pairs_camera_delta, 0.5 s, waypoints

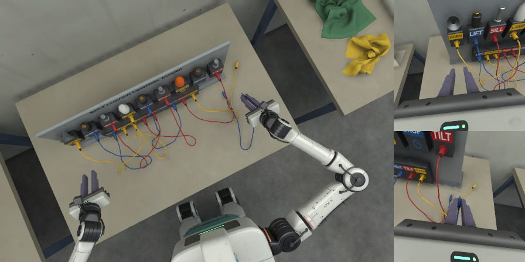R 215 -145 1161, -35 -53 77, 87 -48 6, 12. L -421 178 1030, -32 -54 77, 89 -45 5, 26. Base. Camera 1284, 0 -12 -99

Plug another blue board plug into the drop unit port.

R: position x=-73 y=+24 z=-78 rotation rx=+0.0 ry=+0.2 rz=+0.9 grip=-12 | L: position x=+0 y=+0 z=+0 | base forward=+0 left=+0 turn_left=+0.0
